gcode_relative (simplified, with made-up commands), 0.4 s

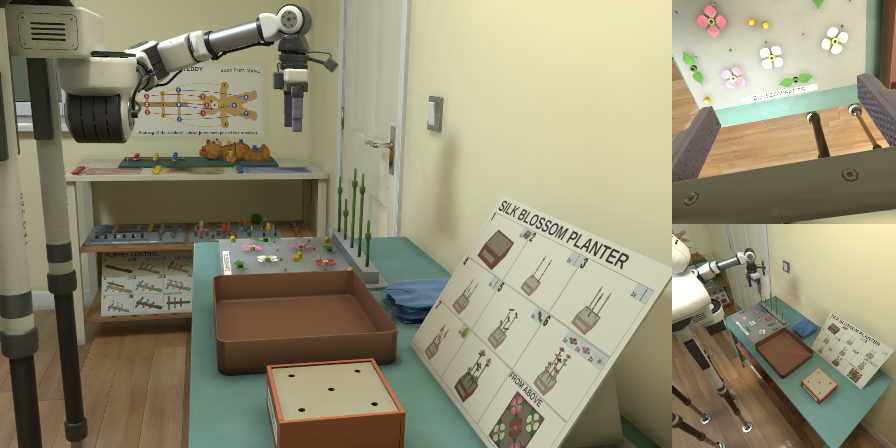R 617 224 343, 0 0 -100, 3 -100 0, 110. Base. Camera 434 -1248 466, 19 95 -23, 98 -19 2

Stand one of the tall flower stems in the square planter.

G91 G1 X85.7 Y-21.4 Z-18.1 A0.2 B-0.4 C5.0 S41.5
